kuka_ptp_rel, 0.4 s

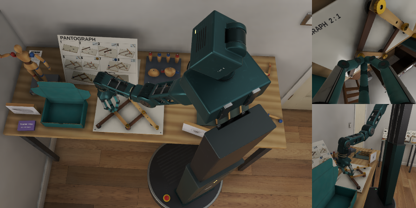R joints -35 32 50 -6 -73 -146, 408 267 870, -49 -1 -87, -87 -3 49, 0, tips 0 -8 154, 7 4 154, -7 4 154. Torso joints 812. Base. Camera -245 355 2328, 36 -19 -92, -48 -88 0

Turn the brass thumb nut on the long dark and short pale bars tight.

PTP_REL {A1 1.12, A2 0.68, A3 -4.59, A4 -1.87, A5 2.23, A6 11.93}
SET_thumb({thumb_x 0.0, thumb_y 2.5, thumb_z -0.5})
SET_index({index_x -2.4, index_y -1.3, index_z -0.4})
SET_middle({middle_x 3.1, middle_y -1.1, middle_z -0.5})
